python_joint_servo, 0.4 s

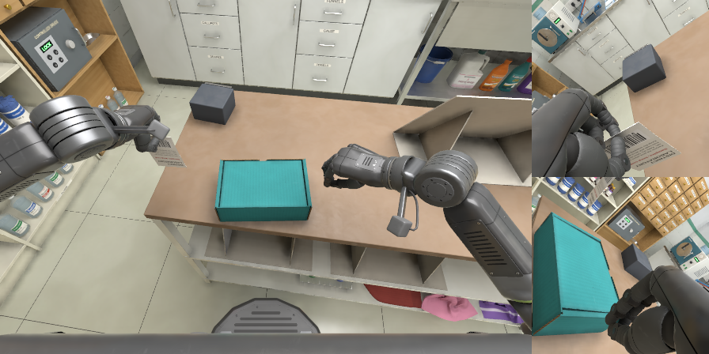R joints 8 44 -15 130 59 -60 -20, 378 -149 982, 29 18 -94, 49 81 31, 0, tips 15 42 124, 23 51 125, 6 50 125, -10 41 60, -22 41 55. L joints 48 62 -50 130 37 -79 60, 442 243 1038, 16 0 -99, -99 0 -16, 0, tips 18 -46 104, 18 -58 108, 6 -45 63, -10 -43 56, -22 -42 51. Torso joints 372. Base. Head 0 55. Camera 62 0 1454, 57 0 -82, 0 -100 0
right.servo_j([0.131, 0.770, -0.259, 2.275, 1.038, -1.046, -0.356])
right.gripper.move(0.000)
right.move_thumb(0.015, 0.042, 0.124)
right.move_index(0.023, 0.051, 0.125)
right.move_middle(0.006, 0.050, 0.125)
right.move_ring(-0.010, 0.041, 0.060)
right.move_little(-0.022, 0.041, 0.055)
left.servo_j([0.838, 1.080, -0.872, 2.274, 0.645, -1.373, 1.040])
left.gripper.move(0.000)
left.move_thumb(0.018, -0.046, 0.104)
left.move_index(0.018, -0.058, 0.108)
left.move_middle(0.006, -0.045, 0.063)
left.move_ring(-0.010, -0.043, 0.056)
left.move_little(-0.022, -0.042, 0.051)
torso.move(0.372)
base.move(0.000, 0.000, 0.000)
head.move(0.000, 0.960)

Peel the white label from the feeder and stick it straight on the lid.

right.servo_j([0.122, 0.725, -0.308, 2.292, 0.936, -1.044, -0.324])
right.move_thumb(0.015, 0.046, 0.123)
right.move_index(0.023, 0.049, 0.125)
right.move_middle(0.006, 0.049, 0.125)
right.move_ring(-0.010, 0.041, 0.059)
right.move_little(-0.021, 0.040, 0.054)
left.servo_j([0.981, 0.741, -0.942, 2.197, 0.754, -1.745, 1.107])
left.move_thumb(0.022, -0.060, 0.094)
left.move_index(0.023, -0.041, 0.096)
left.move_middle(0.007, -0.044, 0.063)
